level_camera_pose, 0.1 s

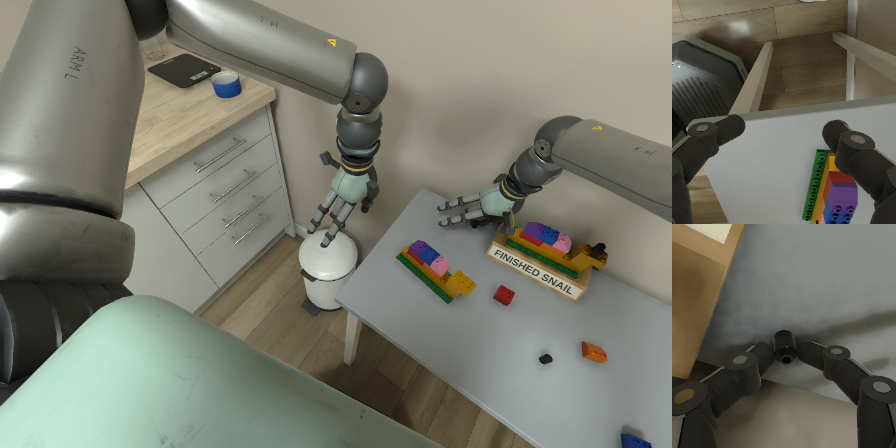R 375 599 463, -5 98 18, -99 -7 8, 13, tips 0 -15 145, 23 103 129, 0 16 147, -23 102 129. L 39 506 410, 1 100 0, 76 0 65, 53, tips 0 36 145, 23 -102 129, 0 -34 146, -23 -103 129. Base. Camera 624, 0 80 60, 100 0 0
R594650366495598518401493508013t500500500i500500500m500500500r500500500 L510627352501600500576500565053t500500500i500500500m500500500r500500500 B500500500

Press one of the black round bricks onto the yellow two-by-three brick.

R594648365495598518401493508000t500506498i500499501m500490496r500499501 L510627353500600500576500565054t500501500i500501501m500499500
